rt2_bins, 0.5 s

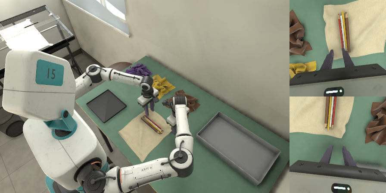R 540 -201 65, 0 0 -100, 100 1 0, 40. L 526 15 52, 0 0 -100, -100 0 0, 35. Base. Camera 82 -532 1025, 40 52 -76, 74 -67 -7

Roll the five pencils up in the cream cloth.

0 129 163 119 128 128 128 175 142 163 129 128 128 128 175 128 128 128
